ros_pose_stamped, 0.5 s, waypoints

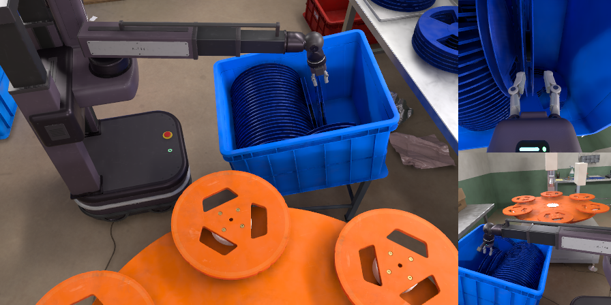R 832 -193 720, 29 -6 -95, 94 -14 30, 31. Camera 242 -1259 1809, 12 59 -80, 98 -21 -1
pose: {position: {x: 0.8322, y: -0.1926, z: 0.7202}, orientation: {x: 0.748, y: 0.646, z: 0.092, w: 0.121}}
gripper: {position: 0.0308}

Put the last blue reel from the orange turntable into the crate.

pose: {position: {x: 0.8321, y: -0.1925, z: 0.7785}, orientation: {x: 0.748, y: 0.646, z: 0.090, w: 0.118}}
